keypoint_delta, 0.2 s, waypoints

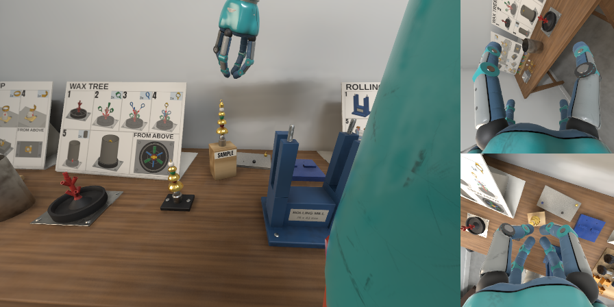R 1 -6 438, -18 94 30, 83 31 -46, 18, tips 0 -17 122, 14 0 122, 0 15 122, -14 0 122. L -393 -35 -95, -16 57 80, 92 38 -8, 126, tips 0 73 123, 73 0 123, 0 -73 123, -73 0 123. Base. Head -53 26. Camera 288, 0 44 90, 100 0 0

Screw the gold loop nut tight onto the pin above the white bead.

R515502511492496506508499514t500498501i504500502m500504501r496500502 L500500500 B500500500
